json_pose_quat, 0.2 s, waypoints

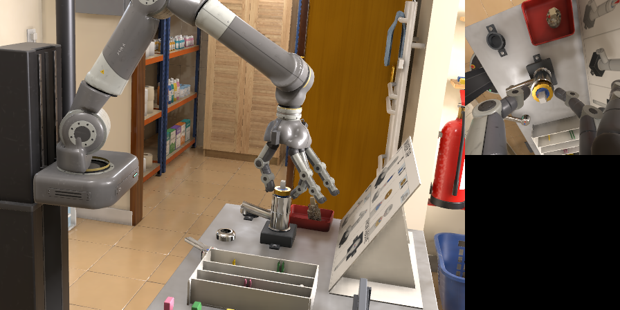R 590 -44 140, 0 0 -100, 90 -43 0, 46, tips 0 -36 175, 30 124 157, 0 34 178, -30 119 162. Camera 648 -1448 604, -13 95 -27, 99 15 6
{"arm": {"position": [0.590, -0.044, 0.140], "rotation": [0.001, 0.847, 0.532, 0.002], "gripper": 0.046, "thumb": [0.000, -0.036, 0.175], "index": [0.030, 0.124, 0.157], "middle": [0.000, 0.034, 0.178], "ring": [-0.030, 0.119, 0.162]}}

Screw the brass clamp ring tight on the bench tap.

{"arm": {"position": [0.590, -0.044, 0.141], "rotation": [0.000, 0.711, 0.703, 0.002], "gripper": 0.047, "index": [0.030, 0.124, 0.158], "ring": [-0.030, 0.123, 0.158]}}
